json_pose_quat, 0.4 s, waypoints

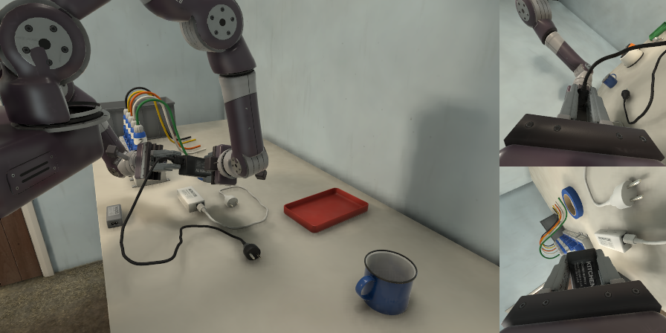R 414 -309 130, 69 60 -41, -49 -2 -87, 50. L 336 -242 183, -40 -88 25, -50 -1 -87, 21. Camera -364 -538 465, 91 14 -38, 15 -99 -1
{"right": {"position": [0.414, -0.309, 0.130], "rotation": [0.524, -0.700, 0.462, -0.146], "gripper": 0.050}, "left": {"position": [0.336, -0.242, 0.183], "rotation": [0.340, 0.011, -0.614, 0.712], "gripper": 0.021}}

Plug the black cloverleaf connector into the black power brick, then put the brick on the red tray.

{"right": {"position": [0.414, -0.307, 0.130], "rotation": [0.524, -0.697, 0.469, -0.144], "gripper": 0.039}, "left": {"position": [0.352, -0.251, 0.174], "rotation": [0.339, 0.014, -0.614, 0.712], "gripper": 0.000}}
